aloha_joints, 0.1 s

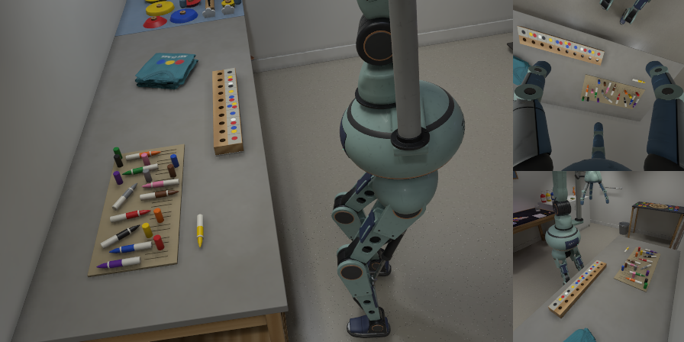R joints 3 -1 90 0 84 -93, 404 -21 1270, 0 0 -100, 0 100 0, 142, tips 0 -82 147, 71 41 147, -71 41 147. Torso joints 300. Base. Camera 17 1184 1720, 22 -74 -64, -98 -17 -13
[0.055, -0.011, 1.573, 0.006, 1.474, -1.626, 1.00, 0.000, -0.082, 0.147, 0.071, 0.041, 0.147, -0.071, 0.041, 0.147, 0.300, 0.000, 0.000, 0.000]

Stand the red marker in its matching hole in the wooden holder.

[0.054, -0.012, 1.573, 0.006, 1.474, -1.625, 1.00, 0.000, -0.082, 0.147, 0.071, 0.041, 0.147, -0.071, 0.041, 0.147, 0.300, 0.003, 0.034, 0.033]
